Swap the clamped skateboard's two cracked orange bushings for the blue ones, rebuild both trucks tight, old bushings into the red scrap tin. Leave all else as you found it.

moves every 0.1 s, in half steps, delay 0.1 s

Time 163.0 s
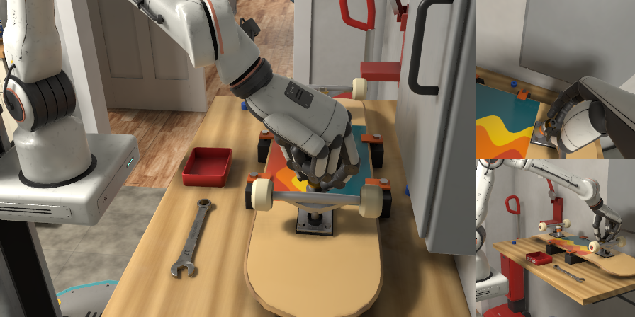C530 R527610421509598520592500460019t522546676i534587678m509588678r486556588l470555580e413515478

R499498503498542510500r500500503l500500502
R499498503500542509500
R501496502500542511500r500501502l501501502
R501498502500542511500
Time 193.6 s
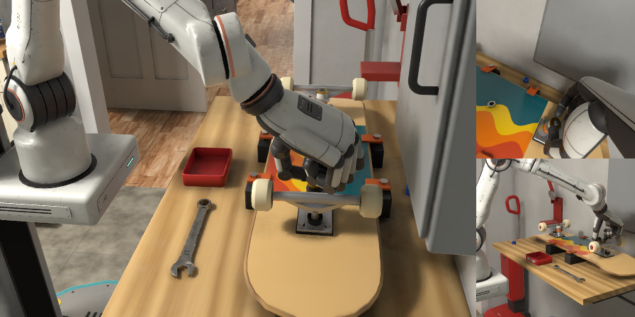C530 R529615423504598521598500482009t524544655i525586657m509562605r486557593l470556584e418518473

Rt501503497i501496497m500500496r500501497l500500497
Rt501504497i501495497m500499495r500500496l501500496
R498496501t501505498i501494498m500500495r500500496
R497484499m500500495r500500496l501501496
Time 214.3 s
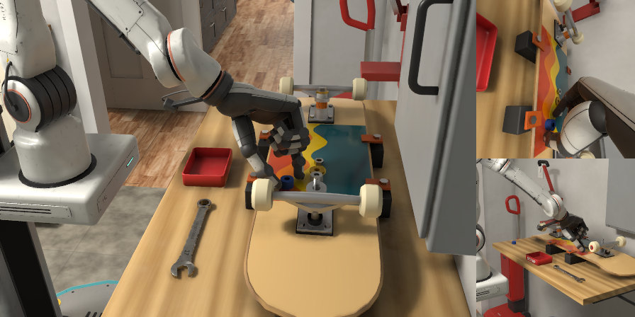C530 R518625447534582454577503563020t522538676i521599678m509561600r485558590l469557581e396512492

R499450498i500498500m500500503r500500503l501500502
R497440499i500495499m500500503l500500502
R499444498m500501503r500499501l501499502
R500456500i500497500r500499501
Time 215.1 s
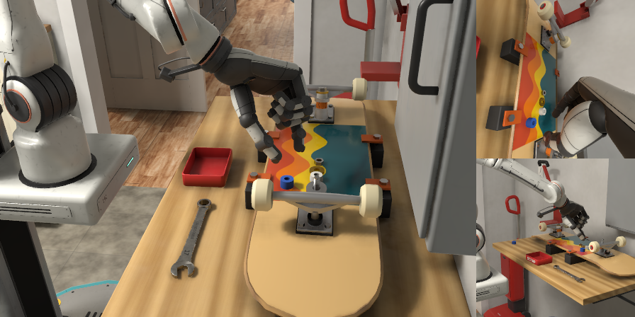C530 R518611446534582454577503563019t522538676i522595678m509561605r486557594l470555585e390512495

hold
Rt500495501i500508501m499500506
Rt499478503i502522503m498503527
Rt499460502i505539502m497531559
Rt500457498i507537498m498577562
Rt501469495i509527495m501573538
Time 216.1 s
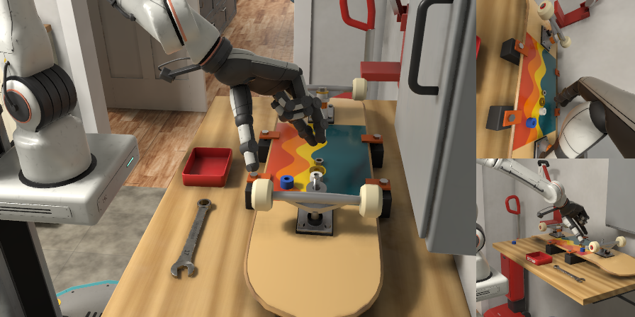C530 R518611446534582454577503563136t521484675i533643679m509646678r486557594l470555585e390512495

hold
R507490497507516501500t500510501i501499499m500494500
R517480493512532502500t500516501i501493499m500488500
R521476493513536501500t500516501i500494499m500488500
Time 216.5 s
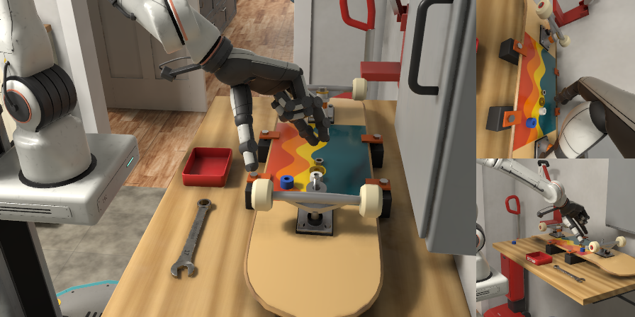C530 R519610446530584454582502557130t522490676i533640680m509645678r486557594l470555585e390512495

R520478491513536501500t500513500i500496498m500488500
R518478492513534501500t500514500i500494499m500488500
R517478495513532501500t500514500i500489500m500488500
R518478492511534500500t500513500i500488500m500488500
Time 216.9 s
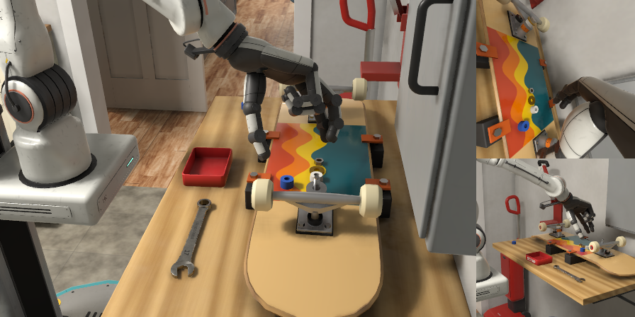C530 R522607444519588456593498537103t522507676i534633678m509630678r486557594l470555585e392512494

R518480490511536500500t500511500i500488500m500488500
R518480492513536501500t500510500i500489500m500488500
R517480488515538500500t500508500i500488500m500488500
R518480486515540500500t500508500i500488500m500488500
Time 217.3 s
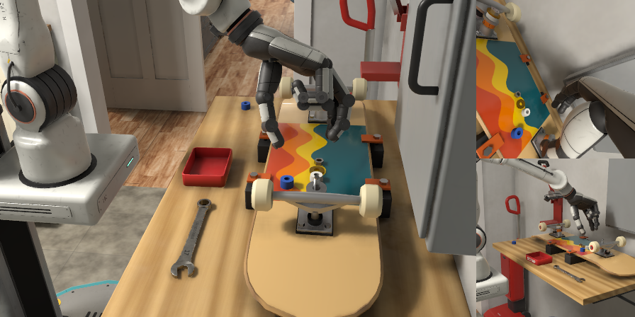C530 R526602443508592462599497511071t522523676i534617678m509614678r486557594l470555585e396512493

R514482483513542501500t500508500i500488500m500488500
R512486482513542501500t500508500i500488500m500488500
R509488481515540500500t500509500i500487500m500489500
R505490482516540502500t500509500i500494500m500495500
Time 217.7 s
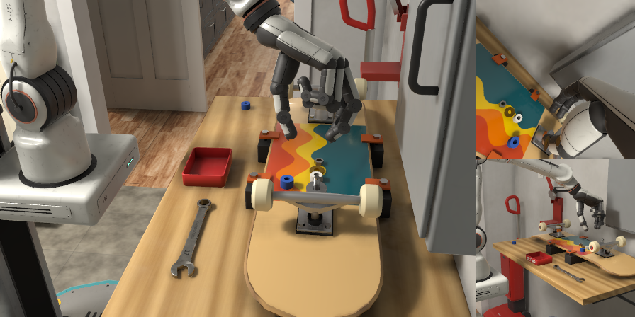C530 R529599440496596474597498477042t522534676i534599678m509596678r486557594l470555585e403512491

R504492479514542503500t500502500i500494500m500497500
R503494477514540503500t500503500
R500498476514540503500t500501500m500498500r500500499
R498500475513540501500t499500500m500499500r500500499
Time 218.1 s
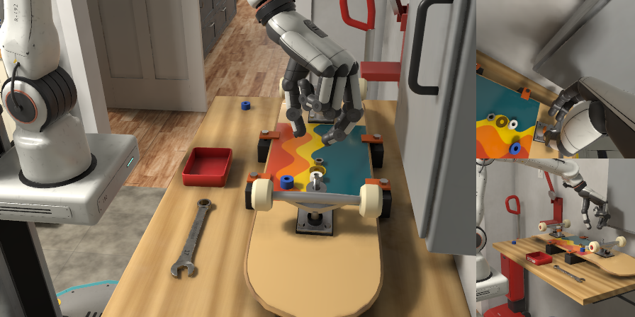C530 R530598436489599488586504449030t522540677i534591678m509592678r486557594l470555585e410514488

R495502474515540500500t500501500i500499500
R493502473516540502500t500502500i500500499r500500501
R492504471514540503500t500502500
R492504471514540503500i500501500
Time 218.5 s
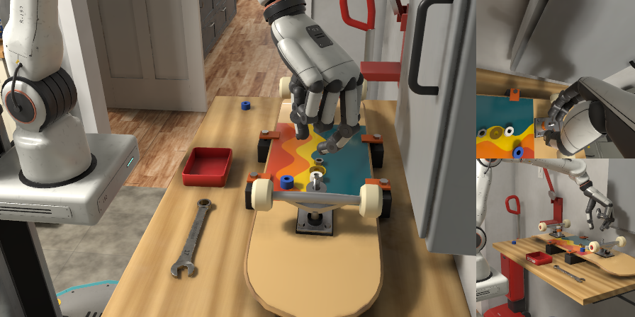C530 R529598431487599504566512426028t522541677i534590678m509591678r486557594l470555585e416515485

R490506472514540503500
R490506472516540502500
R490506472516540502500
R489504470514538503500r500500499
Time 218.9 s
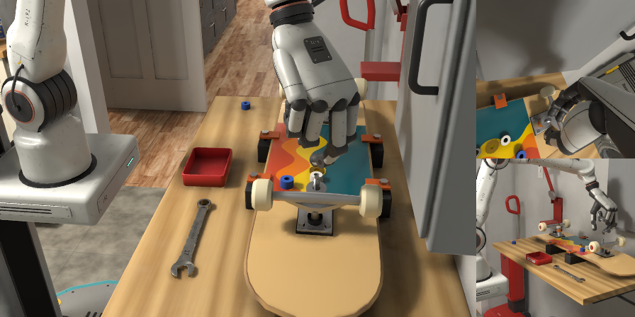C530 R527600425490597520540522411028t522542677i534592678m509591678r486557594l470555585e422518481

R490504472514538503500
R490506472514540503500
R490506472516540502500
R487506471516538502500
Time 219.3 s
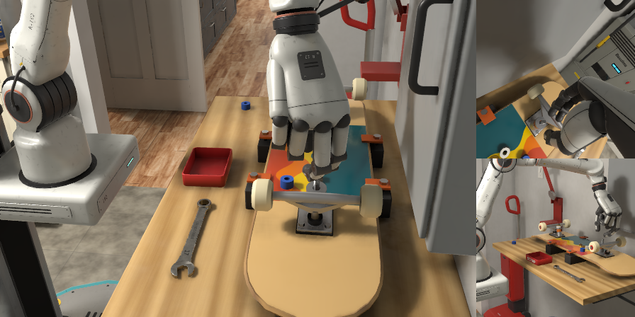C530 R526601420497594533512533406028t522542677i534591678m509591678r486557594l470555585e427521476

R487510469514538503500
R487514464513536501500
R490518461509524500500
R490518461504510500500
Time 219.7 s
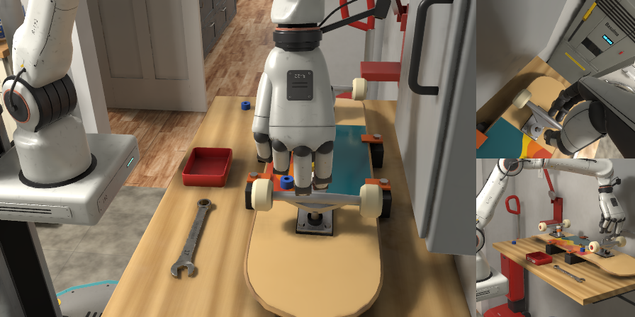C530 R524604413507590543486543411028t522542677i534591678m509591678r486557594l470555585e431524470

R493514475
hold
hold
hold
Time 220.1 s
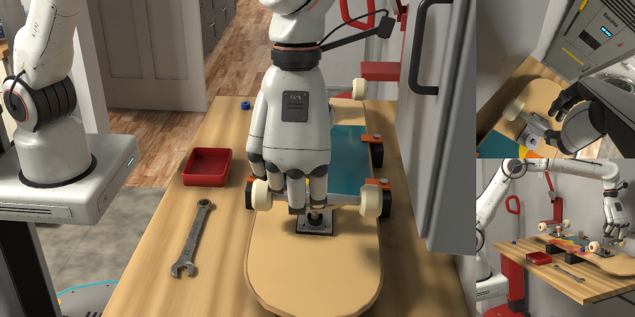C530 R523606408508590544484544412028t522542677i534591678m509591678r486557594l470555585e432526468

hold
hold
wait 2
R500514509
R501532517
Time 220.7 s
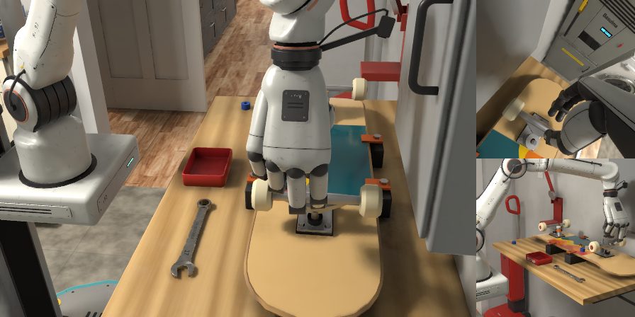C530 R523607408508590543485544411028t522542677i534591678m509591678r486557594l470555585e432525468

R501542522500498500500
R502538521
R501522513
hold
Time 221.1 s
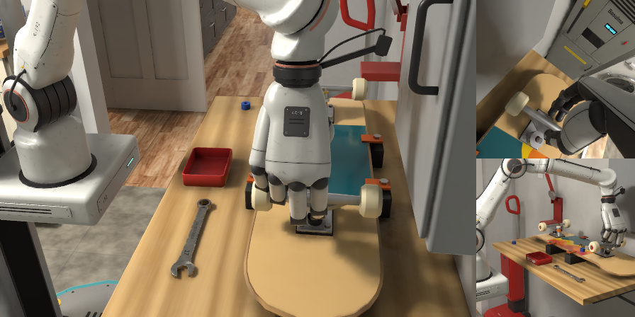C530 R524614412507590544485544411028t522542677i534591678m509591678r486557594l470555585e433525469

hold
hold
Rt500503500i500497500m500497500
Rt500508500i500492500m500495500
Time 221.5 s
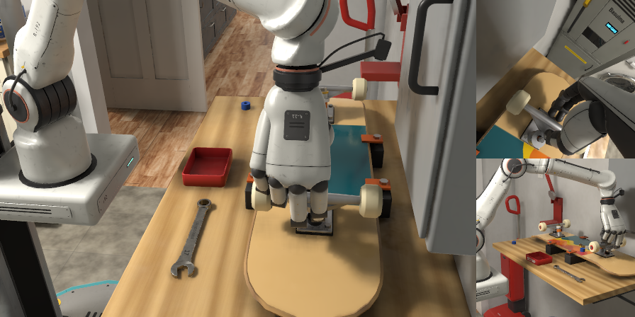C530 R524615412507590543485544411028t522542677i534591678m509591678r486557594l470555585e433525469

Rt500505500i500495500m500495500
Rt500504500i500500499m500495500
Rt500499500i500501499m500495500
Rt500506498i499495499m500498499
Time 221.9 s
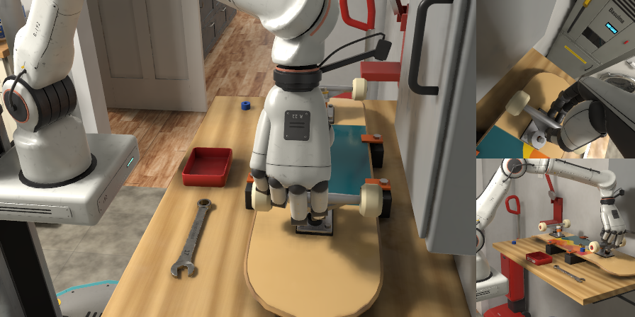C530 R524615412507590543485544411019t522546677i534589678m509585679r486557594l470555585e433525469

Rt501516495i499490498m500495497r500501496l500501497
Rt501519494i498489498m500494496r500500496l501500496
R496498502497500499500r500500496l501501496
R497494503489500500500i498490497m499492497r500500496l501501496
